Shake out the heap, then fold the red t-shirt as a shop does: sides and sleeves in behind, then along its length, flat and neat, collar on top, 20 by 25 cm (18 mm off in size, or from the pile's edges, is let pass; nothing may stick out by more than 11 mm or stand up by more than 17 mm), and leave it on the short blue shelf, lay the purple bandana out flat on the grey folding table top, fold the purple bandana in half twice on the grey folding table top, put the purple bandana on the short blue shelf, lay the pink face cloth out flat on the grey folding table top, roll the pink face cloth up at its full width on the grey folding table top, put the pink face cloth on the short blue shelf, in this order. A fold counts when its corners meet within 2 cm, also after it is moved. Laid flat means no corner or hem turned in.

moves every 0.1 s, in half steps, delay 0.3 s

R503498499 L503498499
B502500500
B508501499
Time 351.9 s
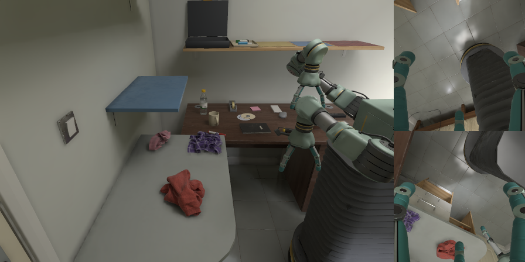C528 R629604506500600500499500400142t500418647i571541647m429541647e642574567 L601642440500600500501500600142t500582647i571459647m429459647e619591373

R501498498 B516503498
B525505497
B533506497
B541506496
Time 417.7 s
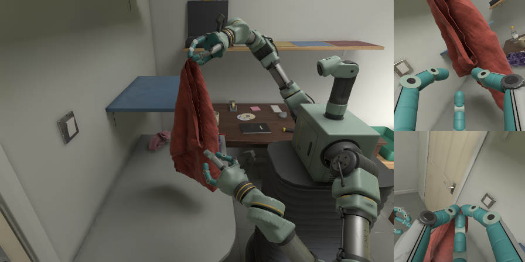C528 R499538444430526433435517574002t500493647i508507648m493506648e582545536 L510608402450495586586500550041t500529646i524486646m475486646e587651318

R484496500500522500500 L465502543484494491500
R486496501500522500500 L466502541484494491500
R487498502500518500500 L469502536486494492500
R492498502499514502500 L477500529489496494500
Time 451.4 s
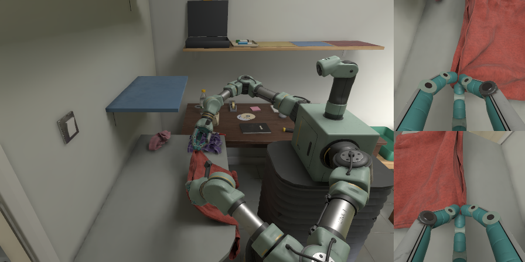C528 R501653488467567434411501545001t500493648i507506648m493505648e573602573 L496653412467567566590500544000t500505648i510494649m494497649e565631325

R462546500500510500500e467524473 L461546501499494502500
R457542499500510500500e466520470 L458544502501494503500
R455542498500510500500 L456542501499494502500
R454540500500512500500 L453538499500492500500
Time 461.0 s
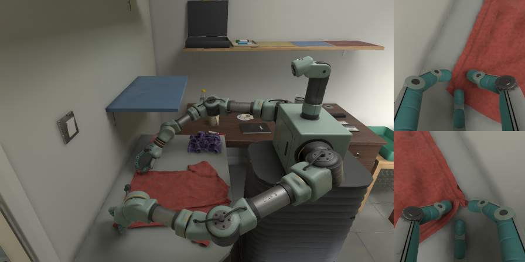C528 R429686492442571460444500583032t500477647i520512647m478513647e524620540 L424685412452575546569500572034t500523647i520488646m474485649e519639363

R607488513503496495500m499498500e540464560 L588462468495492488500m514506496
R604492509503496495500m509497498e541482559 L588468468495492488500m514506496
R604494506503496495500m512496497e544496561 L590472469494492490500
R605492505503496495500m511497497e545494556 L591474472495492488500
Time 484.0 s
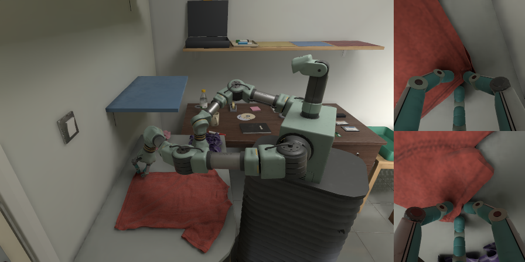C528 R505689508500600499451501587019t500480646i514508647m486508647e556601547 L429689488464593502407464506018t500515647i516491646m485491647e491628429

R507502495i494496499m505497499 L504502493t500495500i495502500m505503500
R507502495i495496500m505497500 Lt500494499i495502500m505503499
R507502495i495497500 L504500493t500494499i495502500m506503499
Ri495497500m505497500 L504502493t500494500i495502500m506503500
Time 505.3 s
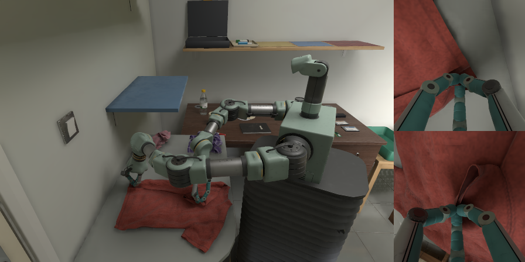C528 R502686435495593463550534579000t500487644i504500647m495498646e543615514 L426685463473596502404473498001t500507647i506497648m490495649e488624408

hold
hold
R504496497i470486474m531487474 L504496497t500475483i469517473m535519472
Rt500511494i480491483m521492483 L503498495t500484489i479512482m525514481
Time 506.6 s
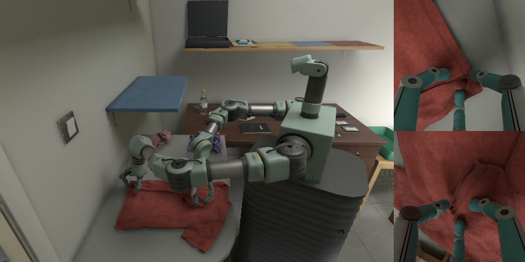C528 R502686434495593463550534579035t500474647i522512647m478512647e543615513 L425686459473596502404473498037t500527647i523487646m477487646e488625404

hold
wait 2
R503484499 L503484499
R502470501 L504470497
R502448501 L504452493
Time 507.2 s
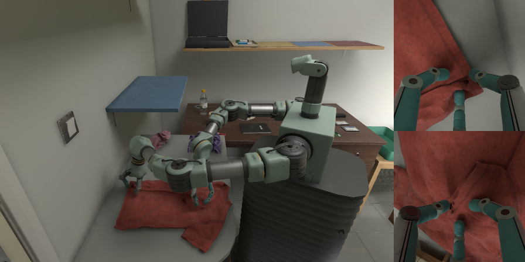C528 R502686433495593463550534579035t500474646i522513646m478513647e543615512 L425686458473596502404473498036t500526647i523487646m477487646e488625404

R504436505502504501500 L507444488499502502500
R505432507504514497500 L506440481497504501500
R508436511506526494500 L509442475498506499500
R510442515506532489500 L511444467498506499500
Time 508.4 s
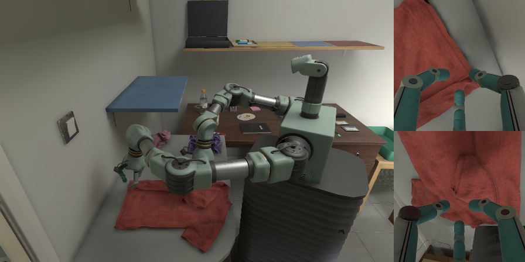C528 R505663440493596472578523559035t500474646i522513646m478513647e546595515 L429666443473596501404473505036t500526647i523487646m477487646e489613389

R508490507 L507494488
hold
hold
hold
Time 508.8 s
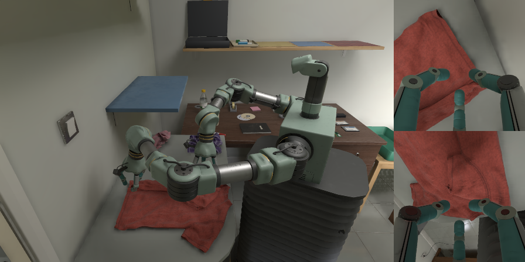C528 R508658443494597475585519550035t500474646i522513646m478513647e548590518 L432663436474596502404474507036t500526647i523487646m477487646e492612381

R504498502
R503498504 B500500502
R502498508500502500500 B500500504
R501498510 B500500506
R501498514500504500500 B500500507
R502498517500504500500 B500500509
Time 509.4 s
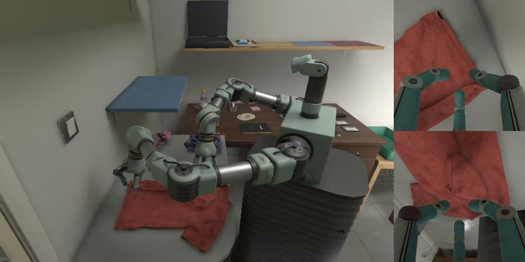C528 R508658444494597475585519550035t500474646i522513646m478513647e548590518 L432663436474596501404474507036t500526647i523487646m477487646e492611380

R502498522500506500500 B500500512
R503498524500506500500 B500500514
R504496527500508500500 B500500515
R502496530500508500500 B500500516
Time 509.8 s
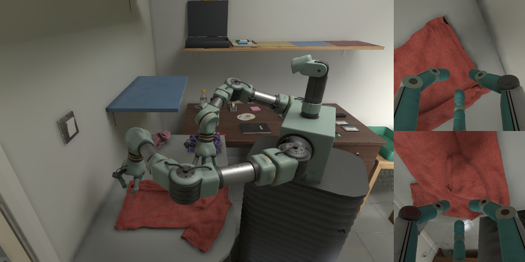C528 R508658443494597475585518550035t500474646i522513646m478513647e547590518 L432663432474596501404474505036t500526647i523487646m477487646e493611378

R502496533500508500500 B500500518
R501498535500510500500 B500500520
R502498538500510500500 B500500521
R501498539500510500500 B500500522
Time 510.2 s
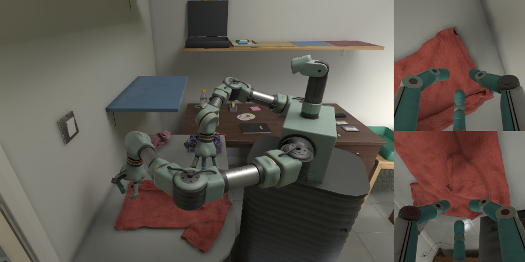C528 R508658443494597475585518550035t500474646i522513646m478513647e545590519 L433663425474596500404474501036t500526647i523487646m477487646e496611373

R502498542500510500500 B500500523
R503498545500512500500 B500500525
R502498547500512500500 B500500525
R502498547500512500500 B500500526
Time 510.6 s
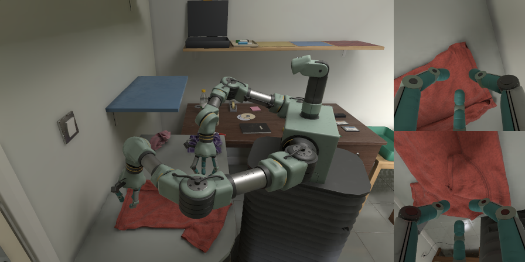C528 R508658443494597475584518550035t500474646i522513646m478513647e542589520 L435663413474596498404474495036t500526647i523487646m477487646e501611366

R502496547500512500500 B500500526
R502496547500512500500 B500500526
R502496547500512500500 B500500526
R501498548500514500500 B500500526
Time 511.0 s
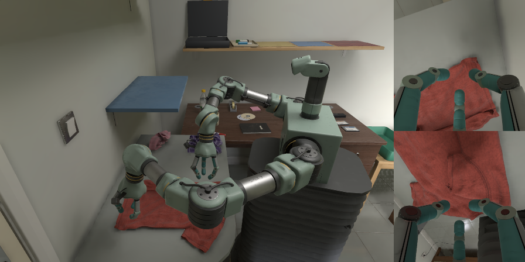C528 R508658443494597475584518550035t500474646i522513646m478513647e538589522 L438663400474596496404474488036t500526647i523487646m477487646e507611358

R502498547500514500500 B500500526
R502498547502512501500 B500500525
R500498546502512501500 B500500524
R500498546500510500500 B500500524
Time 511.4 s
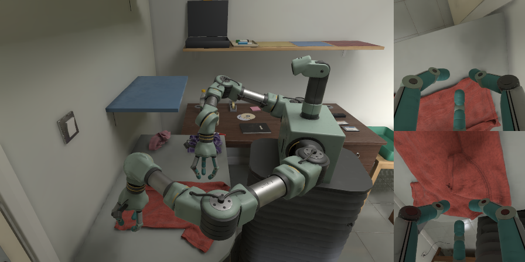C528 R508658443494597475585518550035t500474646i522513646m478513647e534588523 L442663387474596494405474481036t500526647i523487646m477487646e514611350

R501498544500512500500 B500500523
R502496542500510500500 B500500522
R502496538500510500500 B500500521
R500496537500510500500 B500500520
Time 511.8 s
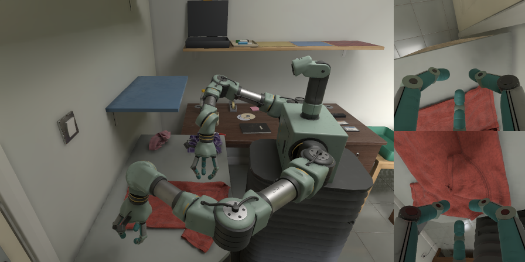C528 R508658443494597475584518550035t500474646i522513646m478513647e531587524 L447663375475596492407474474036t500526647i523487646m477487646e521611343

R502498533500508500500 B500500519
R501498532500508500500 B500500517
R501498528500508500500 B500500515
R501498528 B500500513
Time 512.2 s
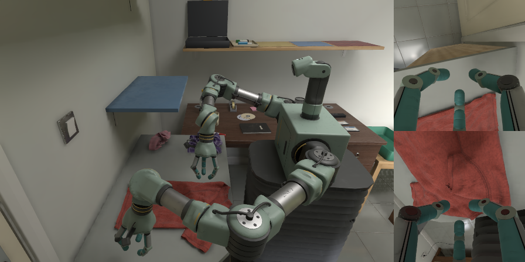C528 R508658443494597475585518550035t500474646i522513646m478513647e528587525 L452663366475596491409474469036t500526647i523487646m477487646e528612338

R501498523500506500500 B500500511
R503498520 B500500510
R502498517500504500500 B500500508
R502498513 B500500506
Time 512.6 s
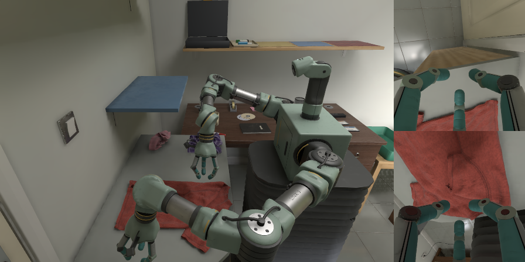C528 R508658443494597475585518550035t500474646i522513646m478513647e526587525 L455663359476596490410474465036t500526647i523487646m477487646e533612334

R502498508500502500500 B500500503
hold
R503498504
hold
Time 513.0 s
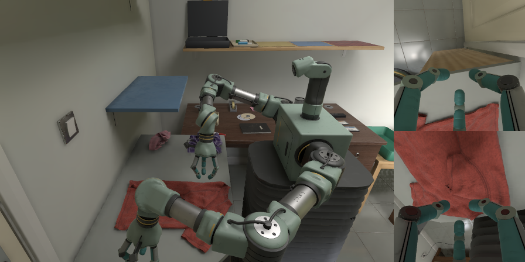C528 R508658443494597475585518550035t500474646i522513646m478513647e525587526 L457663355476596489411474463036t500526647i523487646m477487646e536612332

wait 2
R504498509 L508496507498508499500t500502500i502499500m498499500
R504498518 L513496514499516497500
R506498531499498502500 L522496523497528496500
R507498541501498503500 L527498530497538494500
R509500546501496503500 L531498535497544494500
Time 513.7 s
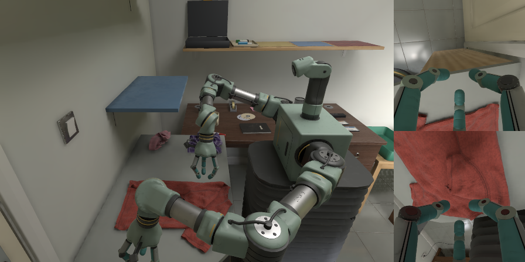C528 R508658444494597475585518550035t500474646i522513646m478513647e525587526 L457663356476596489411474464036t500526647i523487647m477487646e536611332

R509500546 L531498535495546493500
R509500546501496503500 L532498533497546494500
R509500546 L530500532495546493500
R511500547501498503500 L530500532497546494500
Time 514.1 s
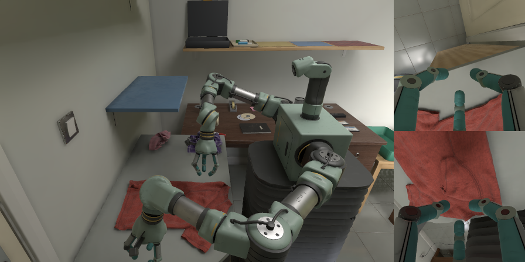C528 R509658449493597475584519551035t500474646i522513646m478513647e526587531 L461663360477597492405476482040t500528647i524486647m476486646e537611331

R511502547501498503500 L530500532495546493500
R511502547 L530500532497546494500
R511502547501496503500 L530502532495546493500
R512500545 L531502531497544494500
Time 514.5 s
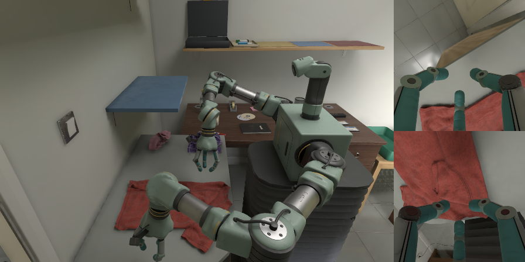C528 R510659457493597475583520552035t500474646i522513646m478513647e529587539 L466664365479598496402480509040t500528647i524486647m476486646e538610330

R512500545501496503500 L531502531495546493500
R512500545 L529502530497546494500
R514502546501498503500 L529502530495546493500
R514502546501498503500 L529504530497546494500
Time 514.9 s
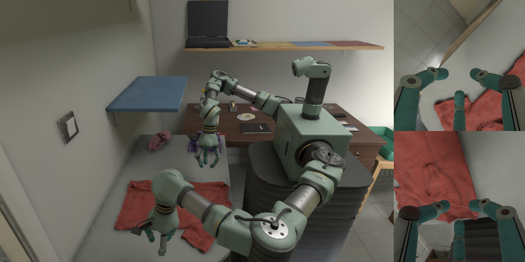C528 R511660464492597476582521554035t500474646i522513646m478513647e532587546 L471665370482598498408484535040t500528647i524486647m476486646e538609330

R514502546 L530504528495544493500
R512502545501498503500 L530504528497546494500
R514502546501496503500 L529504527495546493500
R513502548 L526504523497546494500
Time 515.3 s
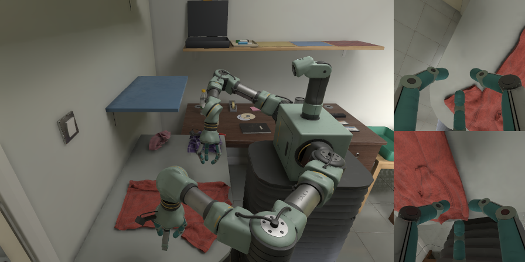C528 R513660472491597476581522555035t500474646i522513646m478513647e536588553 L476665375486599500420489559040t500528647i524486647m476486646e538609330

R514502549500498504500e534500542 L522504519497546494500
R516502550499498506500e538502543 L519504515497546496500
R518502551500498509500 L516504513497546496500
R520504552500498509500 L517504511499546497500
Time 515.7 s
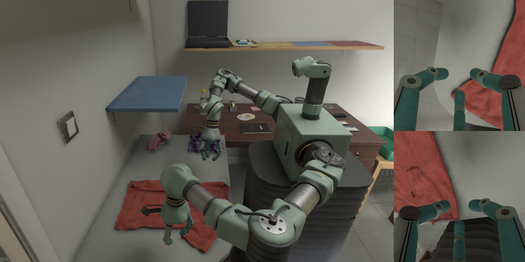C528 R515661479490597476580523556035t500474646i522513646m478513647e541589560 L480667379490599500436493576040t500528647i524486647m476486646e538608331

R520504552500498509500 L517504511499546497500
R520504552500498509500 L515506510499546497500
R520504552500498509500 L515508510496546498500
R520504552500498509500 L514508512496546498500
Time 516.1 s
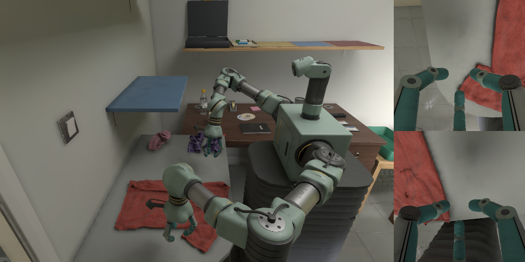C528 R517662488486596475578526557035t500474646i522513646m478513647e548589567 L483668382493600501461496592040t500528647i524486647m476486646e537607331

R522504551500498509500 L514508512496546498500
R522504551499498511500 L515510510497546496500
R522504551498498508500 L515510510499546497500
R522504551498498508500 L516510509499546497500
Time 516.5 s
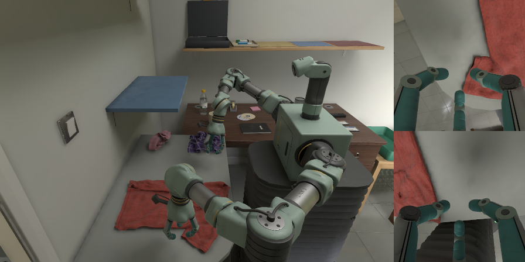C528 R520662496482595475576530558035t500474646i522513646m478513647e557592575 L485669383494600502484497599040t500528647i524486647m476486646e537607331

R523504549500498509500 L515510510499546497500
R525506550500498509500 L515512510497546496500
R525506550500498509500 L515512510496546498500
R525506550500498509500 L515512510496546498500
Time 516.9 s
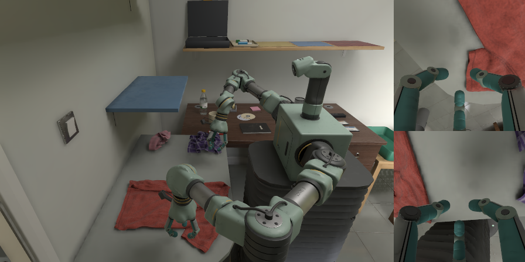C528 R523663504477594474573535558035t500474646i522513646m478513647e568596583 L487671385496600502511499599040t500528647i524486647m476486646e537607332

R524506547500498509500 L514510508498544499500
R522504539500498509500 L512508507499538497500
R518504530499498506500 L509506505499530497500
R511500517 L507504504
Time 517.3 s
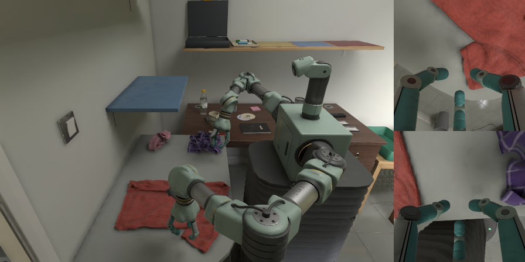C528 R527665514472592473570539559035t500474646i522513646m478513647e580601590 L490674387499600501541500591040t500528647i524486647m476486646e536607333

L504502500500508500500
hold
hold
hold
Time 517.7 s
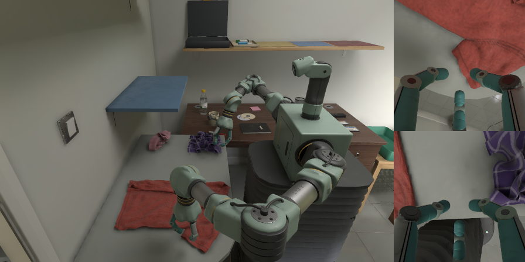C528 R530666520468591472568542560035t500474646i522513646m478513647e590606593 L491676388500600500557500582040t500528647i524486647m476486646e535607333

L503496499500500500500
hold
hold
R501498498
L500498500
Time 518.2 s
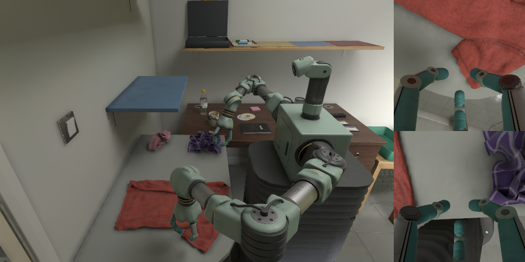C528 R530666520468591472568542560035t500474646i522513646m478513647e590607593 L492676388500600500558500581040t500528647i524486647m476486646e535607333

hold
hold
L503498499
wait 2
L507508499
L513520500
L518530501
L518534501
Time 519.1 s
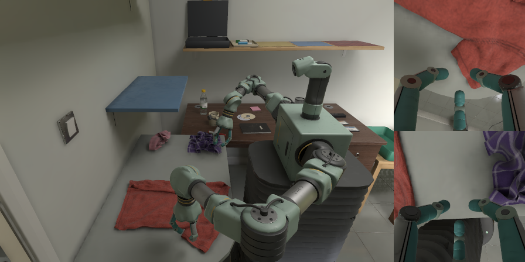C528 R530666520468591472568542560035t500474646i522513646m478513647e590606593 L492676388500600500558500581040t500528647i524486647m476486646e535607333

L512534500
L506536501
L504536500
L502534501499502502500
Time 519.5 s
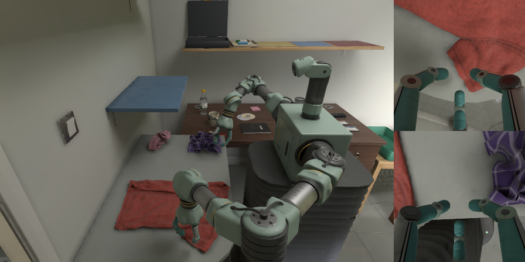C528 R530666520468591472568542560035t500474646i522513646m478513647e590606593 L494680388500600500558500581040t500528647i524486647m476486646e535609333

L503524499
hold
L503502499500500500500
hold
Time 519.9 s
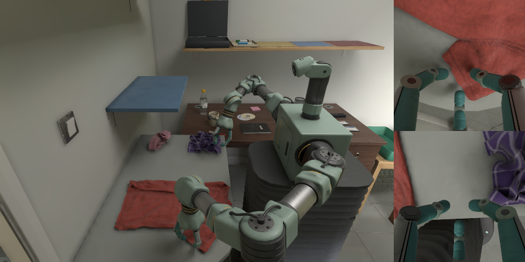C528 R530666520468591472568542560035t500474646i522513646m478513647e590606593 L494686388500600500558500581040t500528647i524486647m476486646e535613333

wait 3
L501498498
L500498496
hold
hold
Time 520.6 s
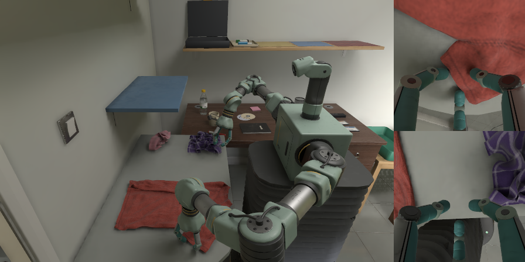C528 R530666520468591472568542560035t500474646i522513646m478513647e590606593 L494688388500600500559500581040t500528647i524486647m476486646e535613333

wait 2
L502498501
L502500501
L502504501
L503506499
L503506499
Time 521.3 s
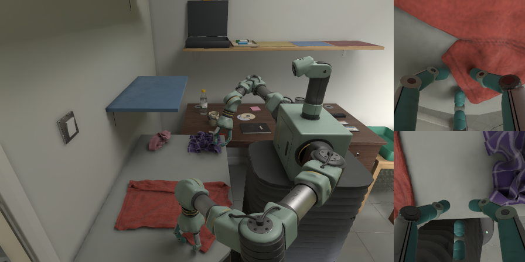C528 R530666520468591472568542560035t500474646i522513646m478513647e590606593 L494688388500600500559500581040t500528647i524486647m476486646e535613333

L503504499
L501504498
Lt500501500
L501502498
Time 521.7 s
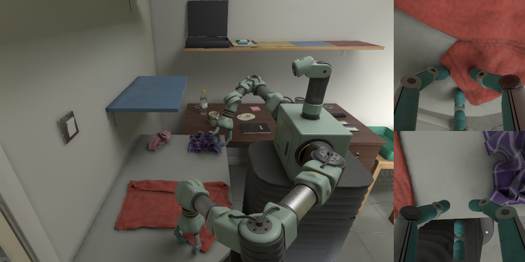C528 R530666520468591472568542560035t500474646i522513646m478513647e590606593 L494689388500600500559500581040t500527647i524486647m476486646e535614333

hold
hold
Lt500502501
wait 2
L503502499t500496501i496502500m504502500
hold
L504502502t500495500i496502500m504502500
Lt500499500i496503500m504502500
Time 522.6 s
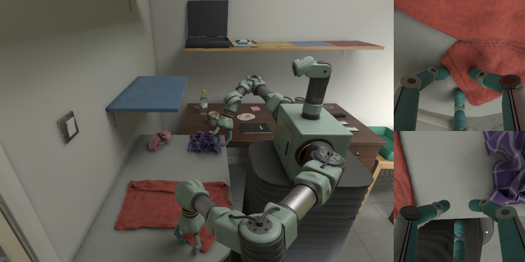C528 R530666520468591472568542560035t500474646i522513646m478513647e590606593 L494689388500600500559500581040t500527646i524486647m476486646e535614333

L504504502i496503500m504502500
Li496503500m504502500
L504502502i495502500m504502500
L504502502i495502500m504502500
